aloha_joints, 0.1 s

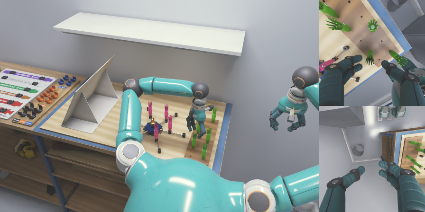R joints 167 92 -85 110 128 -114 -30, 359 -272 329, 16 1 -99, 0 100 1, 31, tips 0 -25 145, 12 24 147, -12 23 147. L joints 130 57 -71 113 -68 95 -44, 412 63 138, 0 0 -100, -66 -75 0, 43, tips 0 31 146, 12 -30 147, -12 -29 146. Torso joints 372. Base. Camera -486 -124 975, 74 30 -60, 38 -92 0
[2.267, 0.993, -1.236, 1.969, -1.179, 1.663, -0.769, 0.34, 0.000, 0.031, 0.146, 0.012, -0.030, 0.147, -0.012, -0.029, 0.146, 2.907, 1.610, -1.491, 1.919, 2.239, -1.995, -0.526, 0.25, 0.000, -0.025, 0.145, 0.012, 0.024, 0.147, -0.012, 0.023, 0.147, 0.372, 0.000, 0.000, 0.000]

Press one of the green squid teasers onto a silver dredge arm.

[2.246, 0.998, -1.270, 1.996, -1.210, 1.621, -0.767, 0.27, 0.000, 0.025, 0.146, 0.012, -0.025, 0.147, -0.012, -0.024, 0.146, 2.906, 1.610, -1.491, 1.919, 2.239, -1.995, -0.526, 0.25, 0.000, -0.024, 0.146, 0.012, 0.024, 0.147, -0.012, 0.023, 0.147, 0.372, 0.000, 0.000, 0.000]
